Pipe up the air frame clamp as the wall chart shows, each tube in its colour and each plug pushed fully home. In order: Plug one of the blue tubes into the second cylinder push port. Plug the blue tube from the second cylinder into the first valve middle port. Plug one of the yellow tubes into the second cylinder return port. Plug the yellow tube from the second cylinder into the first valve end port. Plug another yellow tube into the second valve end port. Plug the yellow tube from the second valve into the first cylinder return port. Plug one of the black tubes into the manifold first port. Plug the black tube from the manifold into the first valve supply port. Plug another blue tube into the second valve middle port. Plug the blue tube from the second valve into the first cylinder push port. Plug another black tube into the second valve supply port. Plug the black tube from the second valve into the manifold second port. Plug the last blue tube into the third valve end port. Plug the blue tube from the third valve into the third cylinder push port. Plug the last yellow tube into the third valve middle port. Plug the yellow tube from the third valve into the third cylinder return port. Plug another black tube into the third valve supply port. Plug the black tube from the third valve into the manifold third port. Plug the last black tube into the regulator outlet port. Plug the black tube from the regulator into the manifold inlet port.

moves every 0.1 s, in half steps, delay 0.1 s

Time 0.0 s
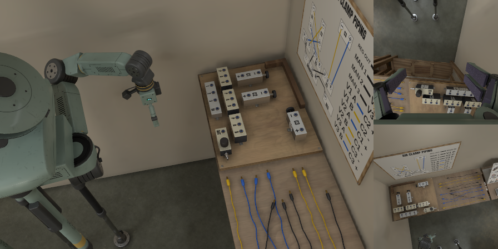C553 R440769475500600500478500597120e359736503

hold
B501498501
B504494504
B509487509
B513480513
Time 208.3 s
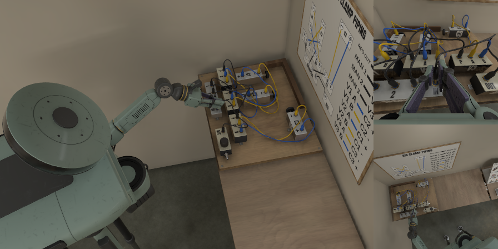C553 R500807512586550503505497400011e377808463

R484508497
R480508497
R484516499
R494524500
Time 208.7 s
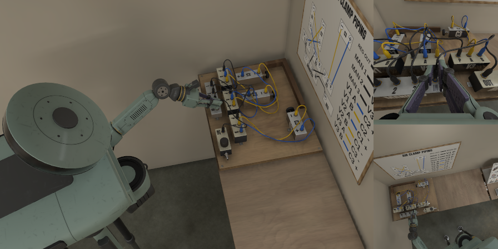C553 R497807512587550504506497400011e376809461

R498526500498502500500
R500526500500502498500
R502528500498500498500
R504524500498500502500
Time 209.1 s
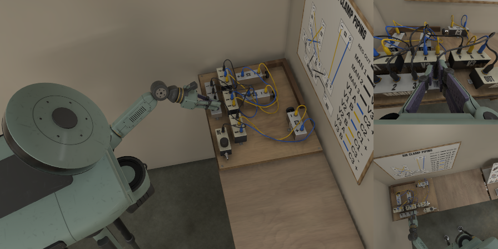C553 R496809512588547503505498400011e375812459

R504520498
hold
hold
R504508500
R504496500
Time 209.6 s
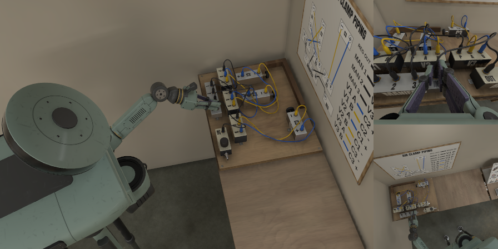C553 R496809512588547504505498400011e375813458

R504494500
hold
hold
R500500500500500500500
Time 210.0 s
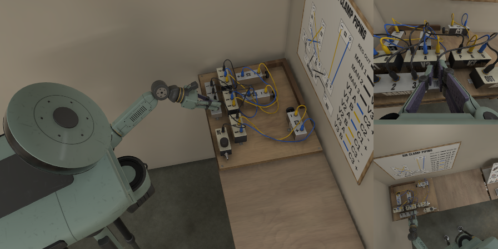C553 R496809512587549503505497400011e375811460

hold
hold
hold
R500500500500500500523
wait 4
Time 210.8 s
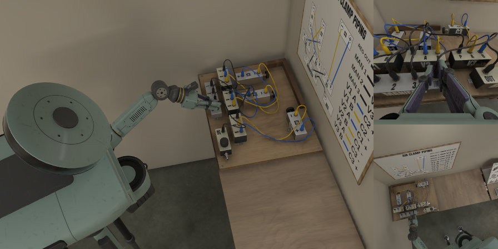C553 R496809512587549503505497400012e375811460

hold
hold
hold
R492494499500500498500
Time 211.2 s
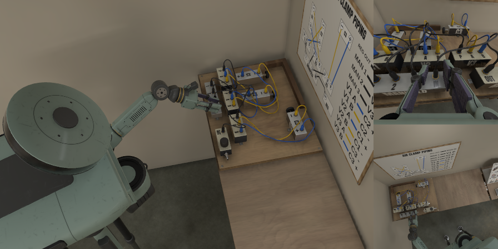C553 R496809512587549503505497400034e375811460

R472480496
R447458490500500500500
R428436479500500506500
R421420466501502510500
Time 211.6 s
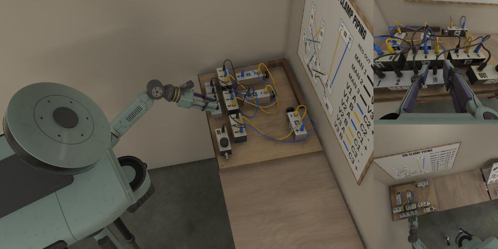C553 R491805511587549503505497400034e372810457

R424410449501502518500
R431406441502502522500
R442414444501502520500
R448426452501502516500
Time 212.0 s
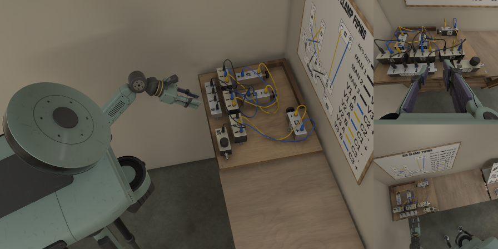C553 R475787502581558504505499400034e361796454

R461444465501502510500e486466495
R476464478500502506500e496486500
R489482489
hold
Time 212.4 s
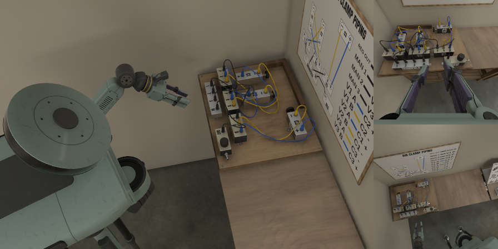C553 R466775494576564504505501400034e357787452

hold
hold
hold
hold
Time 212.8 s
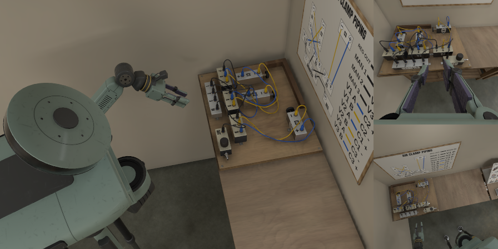C553 R466774494576565503504500400034e357787452

hold
hold
hold
hold
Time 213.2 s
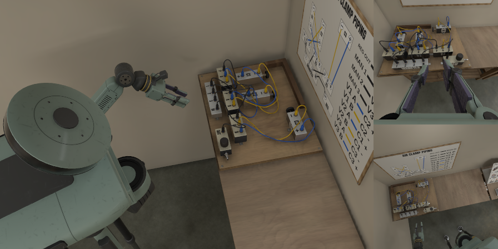C553 R466775494576565503504500400034e357787452

done
